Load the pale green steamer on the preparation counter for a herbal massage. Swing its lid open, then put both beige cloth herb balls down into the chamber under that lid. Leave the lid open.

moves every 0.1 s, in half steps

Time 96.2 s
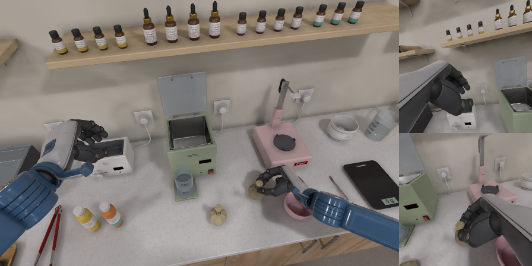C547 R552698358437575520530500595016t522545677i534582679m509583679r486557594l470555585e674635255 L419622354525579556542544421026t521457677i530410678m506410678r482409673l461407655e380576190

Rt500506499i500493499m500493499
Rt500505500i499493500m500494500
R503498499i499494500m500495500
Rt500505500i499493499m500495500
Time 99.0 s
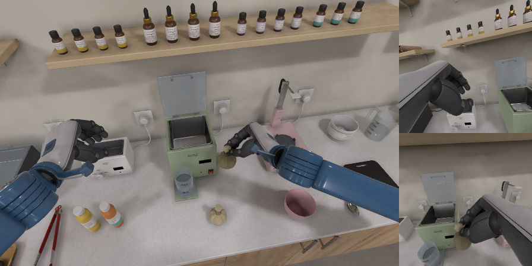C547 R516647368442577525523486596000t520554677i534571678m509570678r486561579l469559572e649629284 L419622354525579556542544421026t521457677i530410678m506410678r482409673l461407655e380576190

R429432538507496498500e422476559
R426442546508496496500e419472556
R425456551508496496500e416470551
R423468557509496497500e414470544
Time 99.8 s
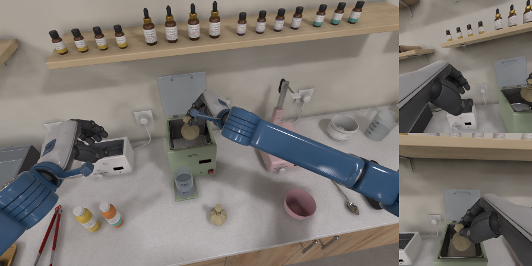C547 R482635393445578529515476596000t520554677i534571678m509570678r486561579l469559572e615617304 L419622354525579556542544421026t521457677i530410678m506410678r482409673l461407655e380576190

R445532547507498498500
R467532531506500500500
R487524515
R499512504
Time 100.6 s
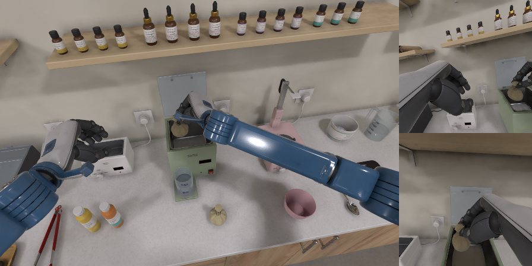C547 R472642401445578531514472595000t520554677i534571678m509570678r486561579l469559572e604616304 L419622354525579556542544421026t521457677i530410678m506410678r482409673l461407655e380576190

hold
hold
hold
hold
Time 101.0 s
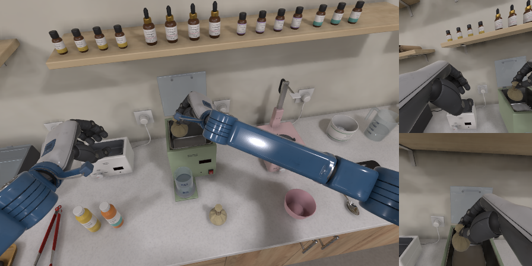C547 R472642402445578531514472595000t520554677i534571678m509570678r486561579l469559572e604616304 L419622354525579556542544421026t521457677i530410678m506410678r482409673l461407655e380576190

hold
R499518502500498494500
R494542506501496485500e472484508
R486566510502494480500e459480510
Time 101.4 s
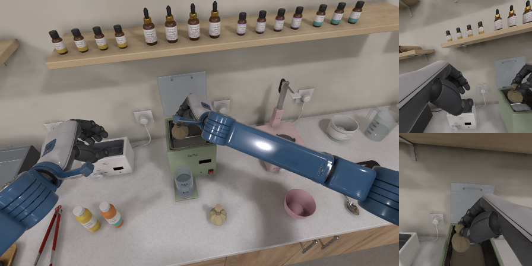C547 R472647402449580530511471595000t520554677i534571678m509570678r486561579l469559572e602615304 L419622354525579556542544421026t521457677i530410678m506410678r482409673l461407655e380576190

R481580513504492476500e446480506
R485582514503492478500e441484500
R490572511504494482500e448478504
R498558506501498490500e463474509
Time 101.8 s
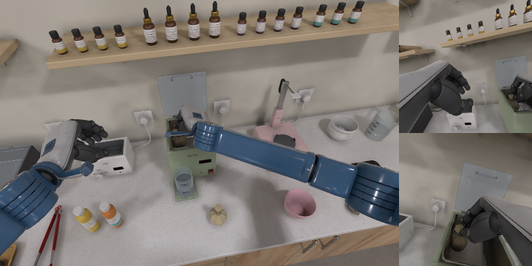C547 R468665406461587529501468595000t520554677i534571678m509570678r486561579l469559572e593611305 L419622354525579556542544421026t521457677i530410678m506410678r482409673l461407655e380576190

R501542504e471474512
R505532504e475476511
R503526503e476478509
R502512501e477484505
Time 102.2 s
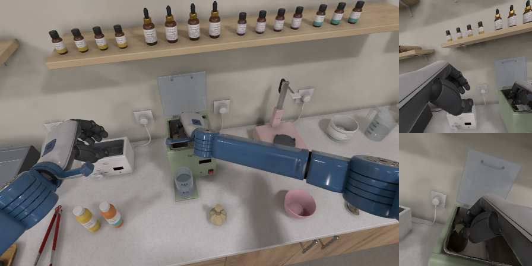C547 R468673407462588530501468595000t520554677i534571678m509570678r486561579l469559572e590607308 L419622354525579556542544421026t521457677i530410678m506410678r482409673l461407655e380576190

hold
R503496497
hold
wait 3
R503494499
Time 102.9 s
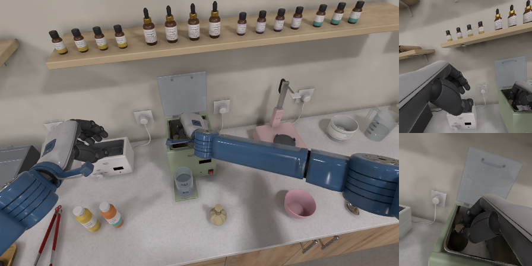C547 R468674407462588529501468595000t520554677i534571678m509570678r486561579l469559572e590606308 L419622354525579556542544421026t521457677i530410678m506410678r482409673l461407655e380576190

hold
R503496497
hold
hold
Rt503516495i498493498m499494497r500500501l500500501
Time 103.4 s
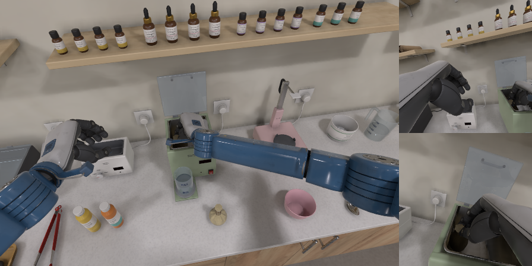C547 R468674407462588529501468595000t520554677i534571678m509570678r486561579l469559572e590606308 L419622354525579556542544421026t521457677i530410678m506410678r482409673l461407655e380576190

Rt502505498i500505501m499505499r500497504l501499502
Rt502492499i500515500m500517500r500497508l501497507
Rt501488500i501519500m500518500r500497512l501497510
Rt501485500i499519498m500516501
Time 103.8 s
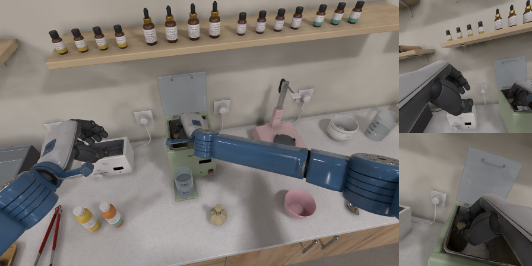C547 R468674407462588529501468595013t521549676i534582679m509584678r486557588l469556579e590606308 L419622354525579556542544421026t521457677i530410678m506410678r482409673l461407655e379576190

Rt500492500i500510499m500507500r500500506l501499505
Rt500498500i499503500l501500502
Ri500499500l501500502
hold
hold
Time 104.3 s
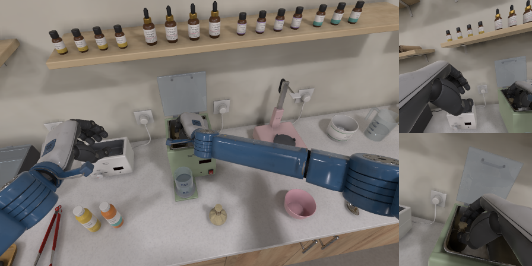C547 R468674407462588529501468595028t521541677i534592678m509591678r486557594l470556585e590606308 L419622354525579556542544421026t521457677i530410678m506410678r482409673l461407655e380576190

R504472493t500497500i500503500m500504500
R506446487t500493500i500507500m500507500
R512420481500502506500t500490500i500510500m500510500e530484518
R520410471498502512500e544486521
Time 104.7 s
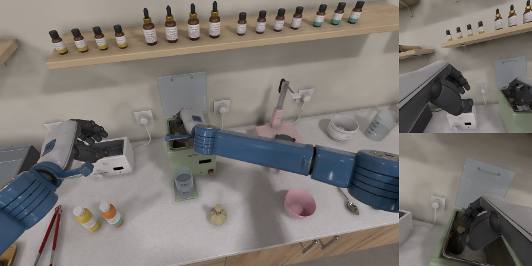C547 R469667406462587530501468595038t521537677i534596678m509596678r486557594l470556585e596605310 L419622354525579556542544421026t521457677i530410678m506410678r482409673l461407655e380576190

R536422448494500511500
R551446426491498510500
R560472412489496509500e584522494
R561486408489496509500e584522487
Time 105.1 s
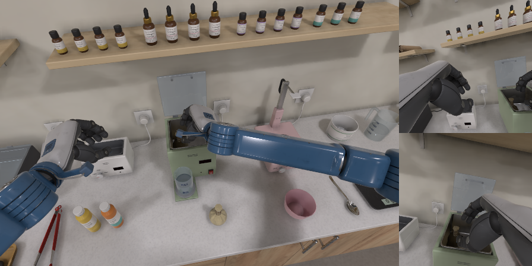C547 R478652391454585526505472596049t521531677i534602678m509602678r486557594l470556585e614608311 L419622354525579556542544421026t521457677i530410678m506410678r482409673l461407655e379576190

R559502408489496509500e580526480
R559514408489496509500e578528473
R561530410487494508500e576530466
R562538413487494508500e576530461
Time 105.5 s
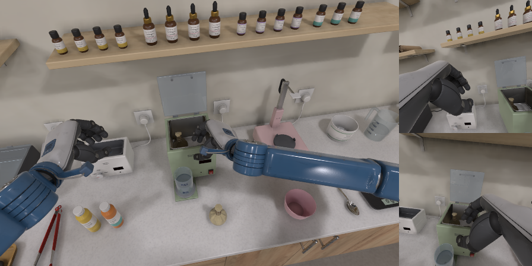C547 R490654372448583520504480598049t521531677i534602678m509602678r486557594l470556585e632615304 L419622354525579556542544421026t521457677i530410678m506410678r482409673l461407655e380576190

R563546417488496511500e574530459
R561552421488496511500e572528454
R560560425488496511500e570526451
R561562427488496511500
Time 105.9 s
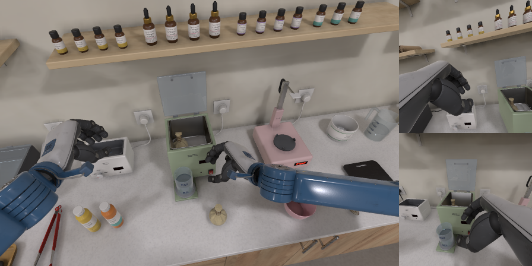C547 R502665355441580512503487599049t521531677i534602678m509602678r486557594l470556585e649621294 L419622354525579556542544421026t521457677i530410678m506410678r482409673l461407655e380576190

R563564428486494510500
R560562431488494511500
R557564434489496509500e558510450
R549566440489498509500e548508455
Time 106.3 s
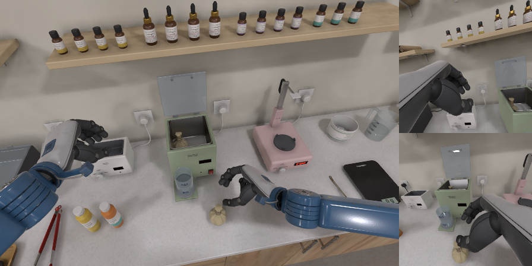C547 R515679340435576503501496600049t521531677i534602678m509602678r486557594l470556585e664626281 L419622354525579556542544421026t521457677i530410678m506410678r482409673l461407655e379576190

R531556457494498506500
R513546473497498503500
R504524489497498501500
hold
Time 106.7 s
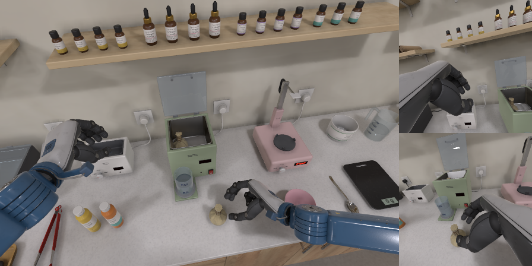C547 R518689333432574500500500600049t521531677i534602678m509602678r486557594l470556585e668628274 L419622354525579556542544421026t521457677i530410678m506410678r482409673l461407655e380577190

hold
hold
R492510499t500503500i500499500m500499500
R479526500t500506500i500495500m500495500
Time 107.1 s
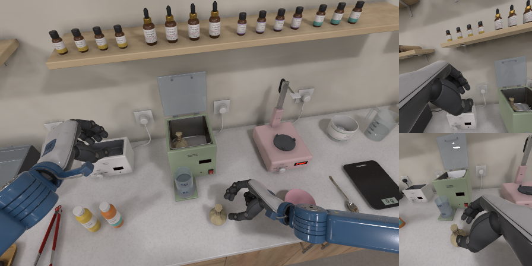C547 R518690333433574500499500600049t521532677i534602678m509602678r486557594l470556585e667629274 L419622354525579556542544421026t521457677i530410678m506410678r482409673l461407655e380577190

R471532499
R473528500t500505500i500495500m500495500e463518503
R477524501t500504500i500495500m500495500e467514504
R481520500t500504500m500495500e470512501
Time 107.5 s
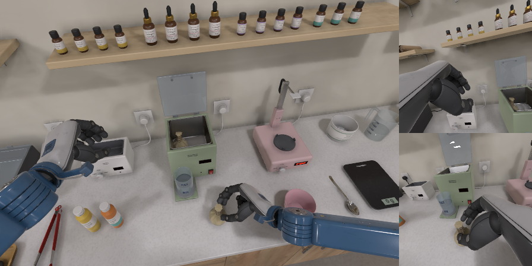C547 R511697334433574499499500600035t521538677i534595678m509595678r486557594l470556585e660632274 L419622354525579556542544421026t521457677i530410678m506410678r482409673l461407655e380577190

R490512497t500504500i500495500m500495500e479508500
Rt500504500i500495500m500495500e491504501
Rt500504500i500495500m500495500
Rt500504500i500495500m500495500
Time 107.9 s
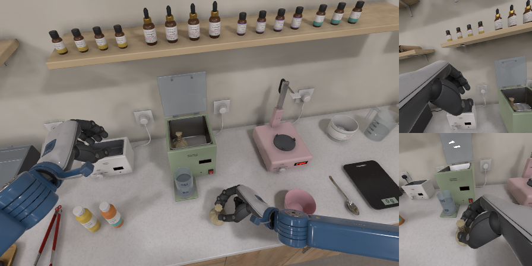C547 R510699334433574499499500600026t521543677i534590678m509590678r486557594l470556585e658634273 L419622354525579556542544421026t521457677i530410678m506410678r482409673l461407655e380577190

Rt500504500i500495500m500495500
Rt500504500i500495500m500495500
Rt500505500i500495500m500495500
Rt500505500i500495500m500495500
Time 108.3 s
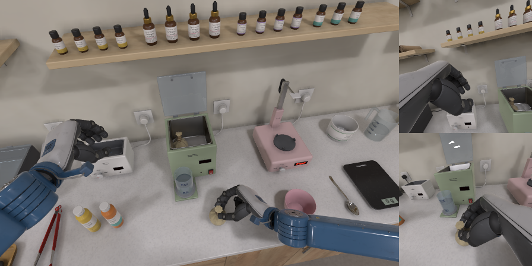C547 R510698334433574500499500600014t522548677i534583678m509583678r486557594l470556585e658634273 L419622354525579556542544421026t521457677i530410678m506410678r482409673l461407655e380577190

Rt500505500i500495500m500495500
Rt500505500i500494500m500495500
Rt500506500i500494500m500495500
Rt500507499i500493499m500495500
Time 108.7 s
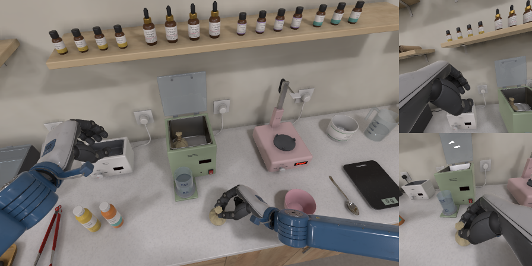C547 R510698334433574500499500600004t521552677i534579679m509577678r486557594l470556585e658634274 L419622354525579556542544421026t521457677i530410678m506410678r482409673l461407655e380577190

Rt500507499i499492499m500494500
Rt500508499i499492499m500494500
Rt501506498i498495498m500497498l500500499
Rt502514496i498492497m499494497r500500497l500500497
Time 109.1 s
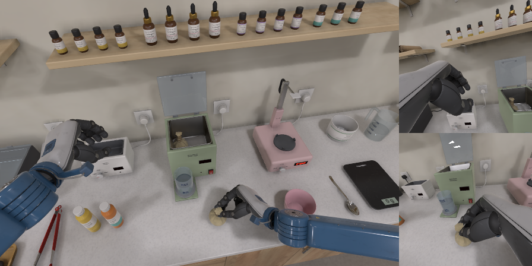C547 R510698334433574500499500600000t520554678i535574679m509573679r486557594l470556585e658634274 L419622354525579556542544421026t521457677i530410678m506410678r482409673l461407655e380577190

Rt502520493i497490496m499491495r500500496l501500496
R503496499t502520494i497489497r500500496
R501478503r500500496l501501496
R498454506501500498500r500500496
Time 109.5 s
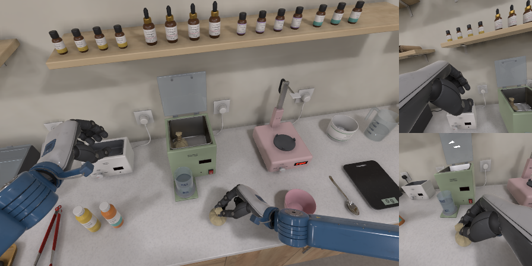C547 R509697334433574500499500600000t521556677i534574679m509573679r486557589l470556580e658633274 L419622354525579556542544421026t521457677i530410678m506410678r482409673l461407655e380577190

R494430519502498494500r500500496l501501497e494466551
R486414531501496490500r500501496l500501497e487452573
R481406544500494487500r500501496l500501497e477442583
R478406550501492485500r499501496l500501497e470438585
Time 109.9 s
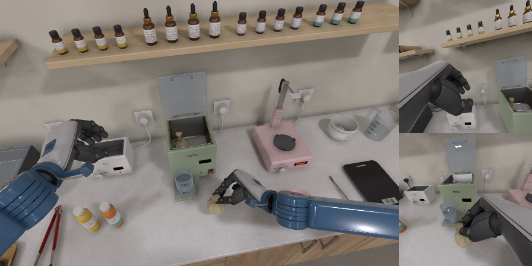C547 R507681341437578499498499600000t521556677i534573679m509573679r486558584l470558576e656625286 L419622354525579556542544421026t521457677i530410678m506410678r482409673l461407655e380577190

R476404553502490486500r499501496l500501497e466434586
R476406553501490484500e461432582
R479404552501492484500r500502498l500501498e458430577
R479404552502492486500l500501499e456428570
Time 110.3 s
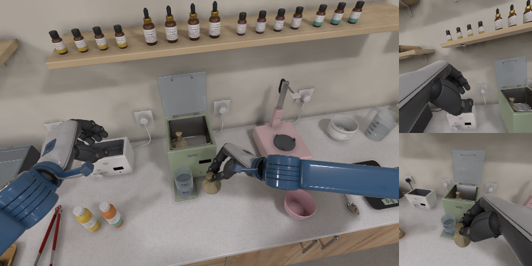C547 R502661353447585497492499600000t521556677i534573679m509573679r486559580l469559573e649611303 L419622354525579556542544421026t521457677i530410678m506410678r482409673l461407655e380576190

R478410556502492486500r500502499e454428565
R475412559503492484500r499502499e447428561
R475418565503494484500e444428557
R475424572503494484500
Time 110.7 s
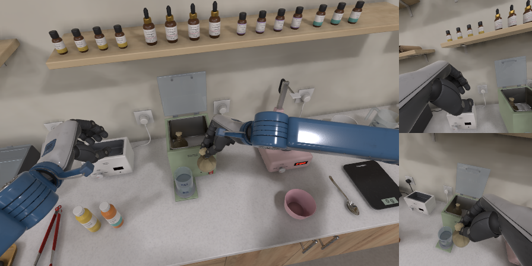C547 R497643366457590495486498599000t521556677i534573679m509573679r486561579l469560572e640595316 L419622354525579556542544421026t521457677i530410678m506410678r482409673l461407655e380576190

R474436580503492484500
R470446585503492484500
R469466589503492484500e418440532
R468488593506492483500e410446525
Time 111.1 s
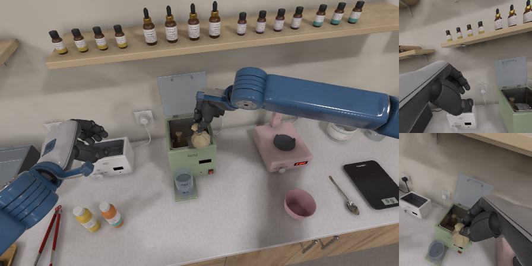C547 R491633382467594494480500598000t521556677i534573679m509573679r485561579l469560572e625582324 L419622354525579556542544421026t521457677i530410678m506410678r482409673l461407655e379576190

R470512591506494483500
R473530582505494485500
R481538559505496491500
R491534535506500496500
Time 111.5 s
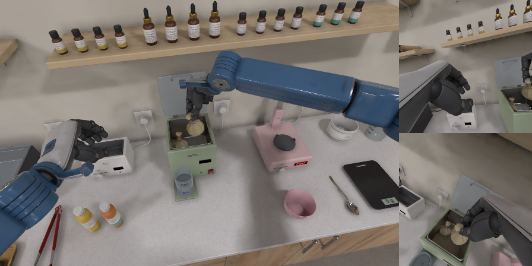C547 R484638402481598492473502596000t520556677i534573679m509573679r485561579l469560572e607576326 L419622354525579556542544421026t521457677i530410678m506410678r482409673l461407655e380576190

R502522513
hold
R506500496
R503498497504500501500
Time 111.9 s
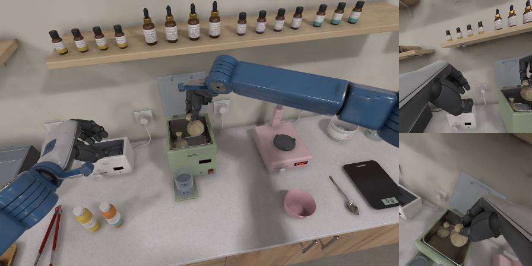C547 R484641405482598494474501597000t520556677i534573679m509573679r485561579l469560572e605577325 L419622354525579556542544421026t521457677i530410678m506410678r482409673l461407655e379576190

hold
R501500498
hold
hold
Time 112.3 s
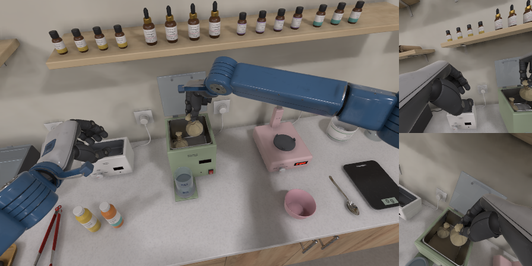C547 R484642405481598495474500596000t520556677i534573679m509573679r485561579l469560572e605577325 L419622354525579556542544421026t521457677i530410678m506410678r482409673l461407655e379576190

hold
hold
hold
hold
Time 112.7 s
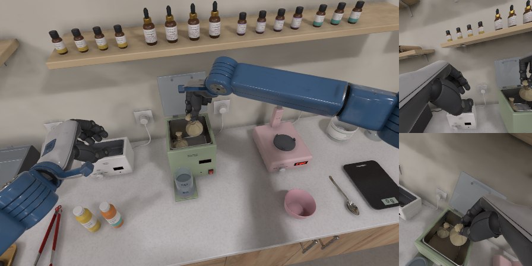C547 R484641405481598495474500596000t520556677i534573679m509573679r485561579l469560572e605577325 L419622354525579556542544421026t521457677i530410678m506410678r482409673l461407655e379576190

hold
hold
R503518497502498494500
R503542497502496486500
